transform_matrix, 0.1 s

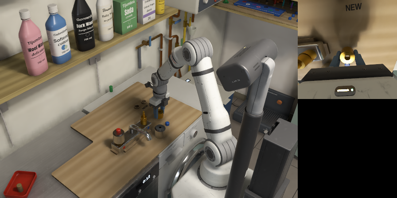R 498 -152 50, 0 0 -100, -1 -100 0, 41. Base. Camera -306 886 1147, 51 -61 -61, -77 -64 0
matrix: 1.000 -0.014 -0.004 0.498 -0.014 -1.000 0.001 -0.152 -0.004 -0.001 -1.000 0.050; gripper: 0.041
base: 0.000 0.000 0.000

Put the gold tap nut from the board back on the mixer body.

matrix: 0.916 0.402 -0.011 0.498 0.402 -0.916 0.005 -0.149 -0.008 -0.009 -1.000 0.075; gripper: 0.031
